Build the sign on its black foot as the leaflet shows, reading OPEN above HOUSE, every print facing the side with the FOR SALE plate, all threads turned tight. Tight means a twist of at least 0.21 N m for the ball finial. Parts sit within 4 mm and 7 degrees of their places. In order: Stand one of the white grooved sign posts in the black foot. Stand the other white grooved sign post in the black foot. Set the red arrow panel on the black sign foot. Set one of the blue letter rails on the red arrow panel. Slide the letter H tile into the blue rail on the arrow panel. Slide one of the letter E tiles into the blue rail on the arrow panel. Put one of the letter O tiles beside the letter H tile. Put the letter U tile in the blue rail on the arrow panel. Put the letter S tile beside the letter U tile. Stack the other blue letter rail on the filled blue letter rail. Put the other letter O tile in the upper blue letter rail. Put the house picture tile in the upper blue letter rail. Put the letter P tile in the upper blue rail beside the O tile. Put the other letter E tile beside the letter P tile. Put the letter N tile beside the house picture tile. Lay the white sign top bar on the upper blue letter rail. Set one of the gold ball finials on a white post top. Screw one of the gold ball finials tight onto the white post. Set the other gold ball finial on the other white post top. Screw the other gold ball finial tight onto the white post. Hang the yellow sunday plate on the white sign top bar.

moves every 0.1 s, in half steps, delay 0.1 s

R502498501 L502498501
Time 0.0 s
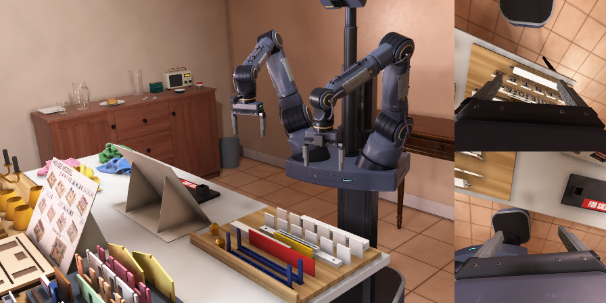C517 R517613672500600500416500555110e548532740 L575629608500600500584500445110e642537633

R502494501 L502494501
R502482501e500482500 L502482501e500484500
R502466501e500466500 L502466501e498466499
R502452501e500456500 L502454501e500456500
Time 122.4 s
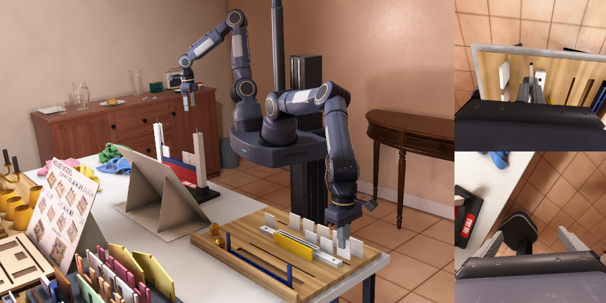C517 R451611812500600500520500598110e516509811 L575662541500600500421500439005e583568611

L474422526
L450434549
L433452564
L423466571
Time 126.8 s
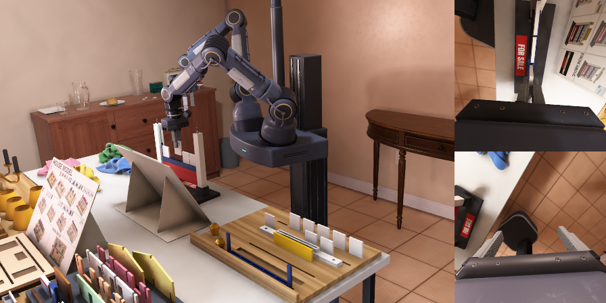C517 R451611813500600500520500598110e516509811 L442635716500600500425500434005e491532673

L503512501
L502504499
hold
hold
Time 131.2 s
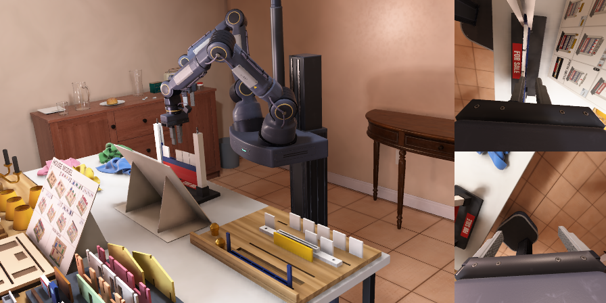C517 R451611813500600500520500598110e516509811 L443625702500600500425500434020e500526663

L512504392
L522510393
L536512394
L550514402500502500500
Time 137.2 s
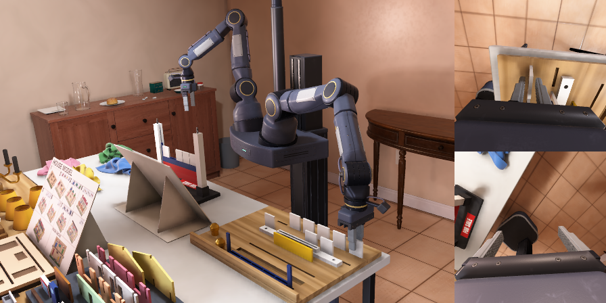C517 R451611812500600500520500598110e516509811 L586672550500600500421500439020e590569613

L498498501
hold
hold
L499494503
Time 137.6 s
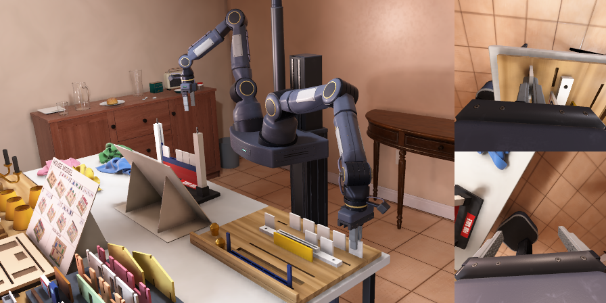C517 R451611812500600500520500598110e516509811 L586672550500600501421500439005e590569613

L501486502
L501474502
L501462502
L500446500
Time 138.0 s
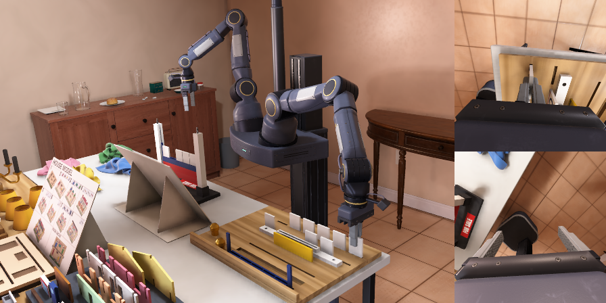C517 R451611812500600500520500598110e516509811 L586667550500600500421500439005e590565614

L499428503
L486422515
L466424533
L447440553
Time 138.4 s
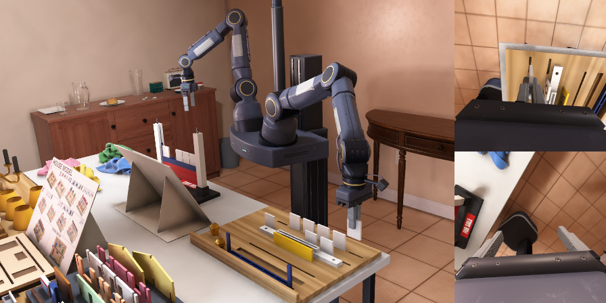C517 R451611812500600500520500598110e516509811 L583652553500600500421500439005e589553619

L432454566500498500500
L426470572
L424478573
L422480574
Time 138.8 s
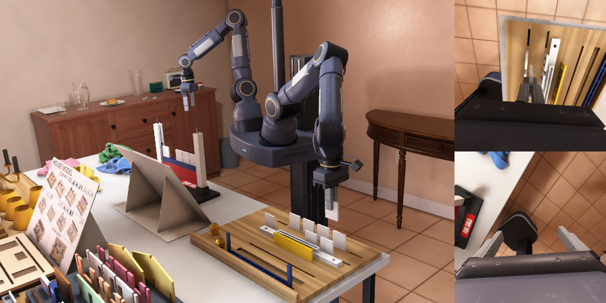C517 R451611812500600500520500598110e516509811 L567645568500600500421500438005e583537627

L422480574
L425482575
L423482576
L422480574
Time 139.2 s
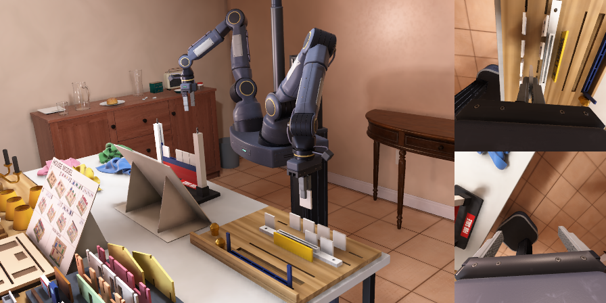C517 R451611812500600500520500598110e516509811 L550641584500600500421500438005e575527633

L422480574501498502500
L423482576
L423482576
L423482576
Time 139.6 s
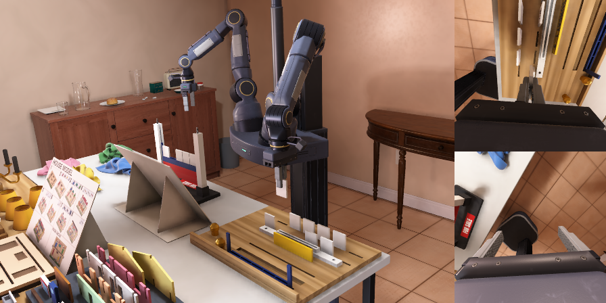C517 R451611812500600500520500598110e516509811 L533637600500600500422500438005e568520639

L422482574
L422482574500498500500
L425480575
L425482575
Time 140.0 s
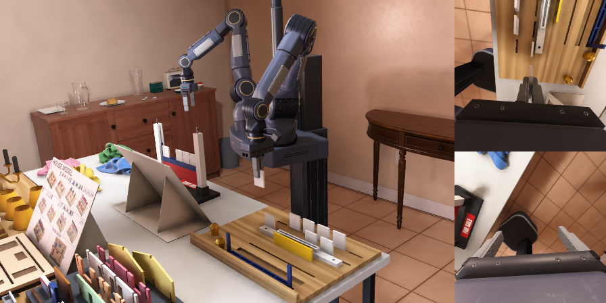C517 R451611812500600500520500598110e516509811 L516633616500600499422500437005e563517642

L425482575
L425482575e478508482
L423482576503498501500e473514476
L423482576e463516475
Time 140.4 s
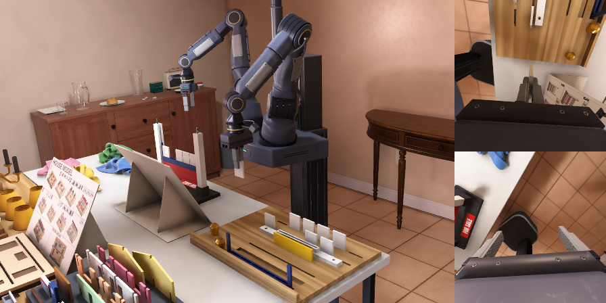C517 R451611813500600500520500598110e516509811 L500629632500600500423500437005e557518639

L423482576e454516476
L426482576e447518475
L426482576e439520477
L427482578e433522483
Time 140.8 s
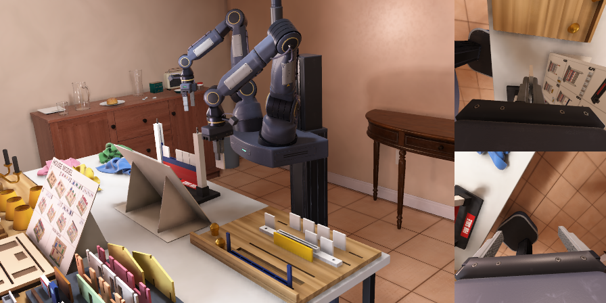C517 R451611812500600500520500598110e516509811 L484626649500600500423500436005e546522634

L427482578500498500500e425522490
L428480580e422522496
L430480579e421522503
L432482578e419522511
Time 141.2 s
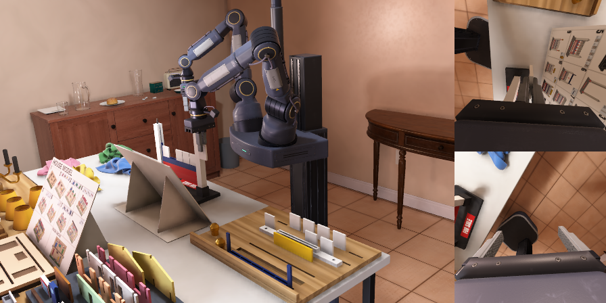C517 R451611813500600500520500598110e516509811 L467622666501600500424501436005e528527634

L433482580e419520519
L433482584501498502500e417520529
L435482583e421520536
L437482584e423522543
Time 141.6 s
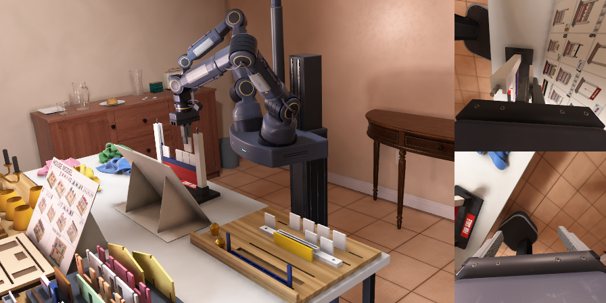C517 R451611813500600500520500598110e516509811 L453618684501600500424501435005e511531640

L439482587e426522551
L448482591e435510564
L456482596e449494584
L465494596e459486597
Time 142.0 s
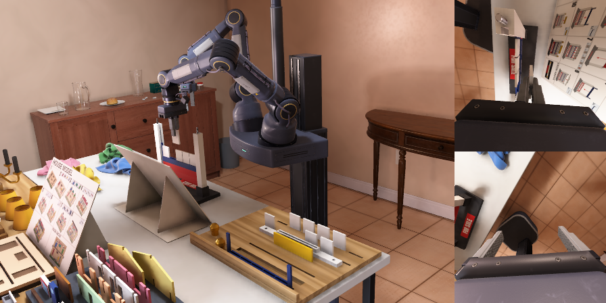C517 R451611813500600500520500598110e516509811 L441615704501600500424501435005e497533654

L468512598501498502500e463490604
L473538587e463502597
L482568565e465516580
L489580538e470522556
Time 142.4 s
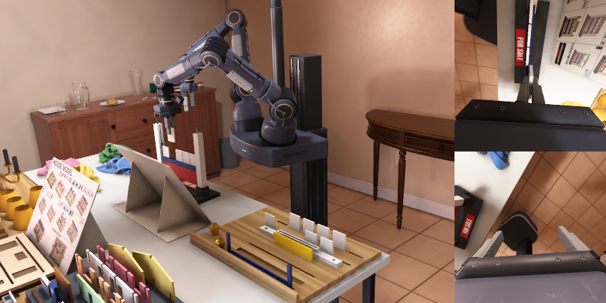C517 R451611813500600500520500598110e516509811 L434623722500600500425500434005e489534675

L498578517e474524535
L500560504e481520520
L502538499
L503520498
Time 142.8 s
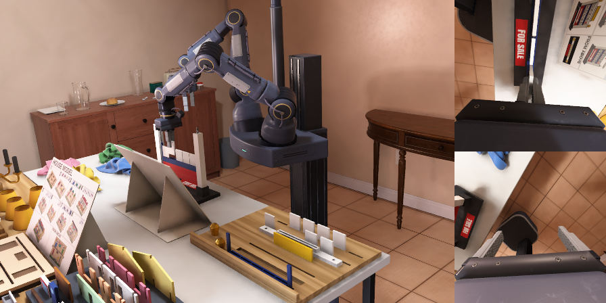C517 R451611813500600500520500598110e516509811 L434636725500600500425500434005e485538680

hold
hold
hold
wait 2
L505498497
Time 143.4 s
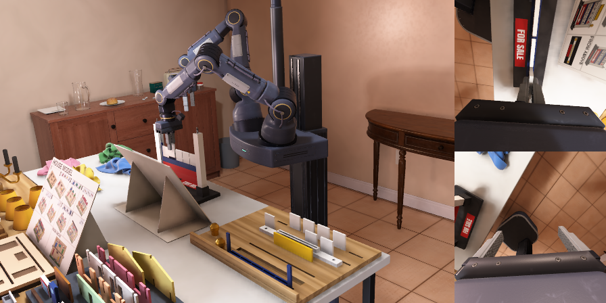C517 R451611813500600500520500598110e516509811 L434637725500600500425500434005e484538680

hold
hold
hold
L503500498
L503504498
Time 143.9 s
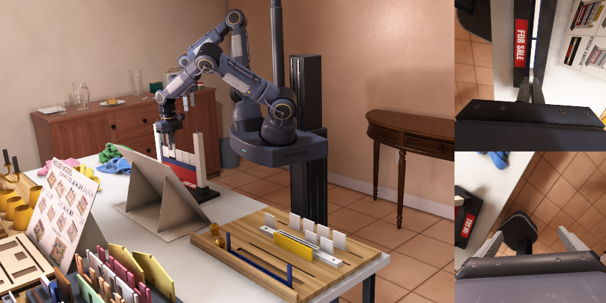C517 R451611813500600500520500598110e516509811 L434637724500600500425500434005e485538680

L504506495
L505508497
L503508498498500501500
L503508498
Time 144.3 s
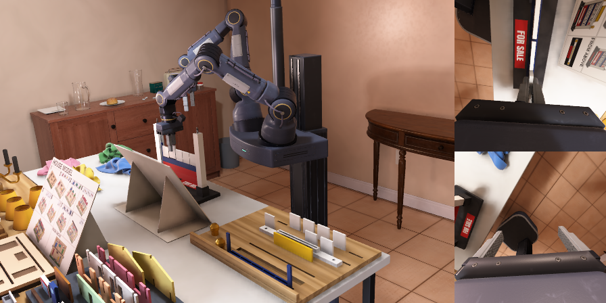C517 R451611813500600500520500598110e516509811 L434639724500600500425500434005e484538680

L502508499500500500500
L502510499e498502508
L502510499
L504508500
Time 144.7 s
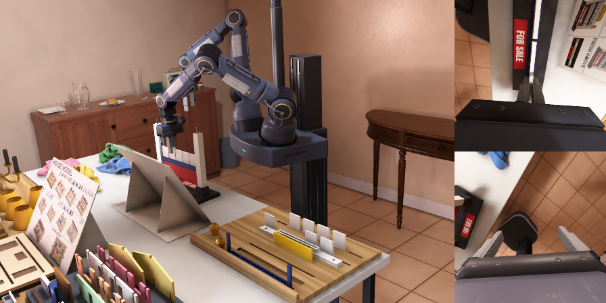C517 R451611813500600500520500598110e516509811 L434642724500600500425500434005e484539681

L503508498
L502506499
hold
hold
